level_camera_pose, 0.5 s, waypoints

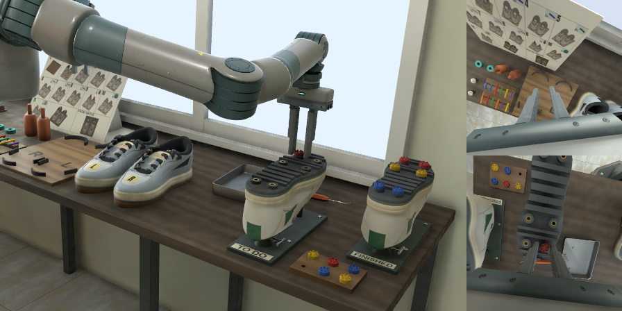R 193 451 1333, 0 100 0, -86 0 51, 30. L -479 378 1819, 0 100 -1, 100 0 -4, 28. Base. Camera 637, 2 33 94, 100 -6 0
R548613583500600500414500551030 L380594705500600499600500496028 B500500500

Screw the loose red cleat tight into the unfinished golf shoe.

R548613583500600500420500440030
